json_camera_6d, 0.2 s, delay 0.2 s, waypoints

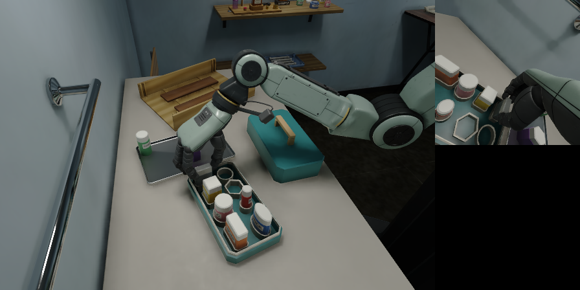R -37 57 648, 0 74 67, -90 29 -32, 34, tips 19 28 149, 31 80 150, 8 81 150, -13 52 68. Base. Camera 553, 0 -74 -67
{"arm": {"position": [-0.037, 0.057, 0.648], "rotation": [0.432, 0.604, -0.669, -0.902, 0.288, -0.322], "gripper": 0.034, "thumb": [0.019, 0.028, 0.149], "index": [0.031, 0.080, 0.150], "middle": [0.008, 0.081, 0.150], "ring": [-0.013, 0.052, 0.068]}, "base": [0.000, 0.000, 0.000]}

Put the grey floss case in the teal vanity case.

{"arm": {"position": [-0.037, 0.065, 0.654], "rotation": [0.436, 0.610, -0.662, -0.900, 0.291, -0.324], "gripper": 0.019, "thumb": [0.022, 0.054, 0.142], "index": [0.029, 0.067, 0.147], "middle": [0.007, 0.069, 0.145], "ring": [-0.013, 0.051, 0.067]}, "base": [0.000, 0.000, 0.000]}
